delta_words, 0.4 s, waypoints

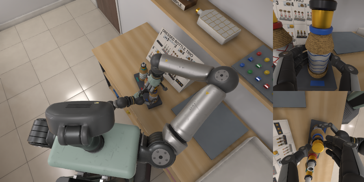R 91 922 468, -1 100 0, -79 0 -62, 41, tips 0 -30 145, 23 28 146, 0 28 147, -23 28 147. L 89 1050 467, 91 26 34, 34 1 -94, 52, tips 0 35 144, 23 -33 146, 0 -34 146, -23 -33 146. Base. Camera 1155, -2 90 43, 100 3 0

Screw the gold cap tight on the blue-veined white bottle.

R right 2 up 2 tipaway 0 close 10t500506500i500494500m500493500r500493500 L left 1 up 1 near 1 tipaway 0 close 14t500478494i500511498m500514497r500511498 B500500500
